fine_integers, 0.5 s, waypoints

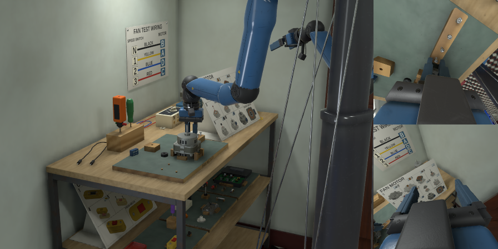R 495 -214 403, 91 0 -42, -1 -100 0, 94. L 463 264 63, 0 -1 -100, -63 -78 0, 18. Base. Camera -1265 1230 713, 84 -46 -29, -48 -88 0
49544,-21443,40332,26447,-88,16935,9400,46293,26374,6302,29541,-10508,63,1844,0,0,0

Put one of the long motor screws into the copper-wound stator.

49547,-21439,40331,26447,-89,16934,9400,46310,26374,7045,29544,-10510,73,44,-7,11,1
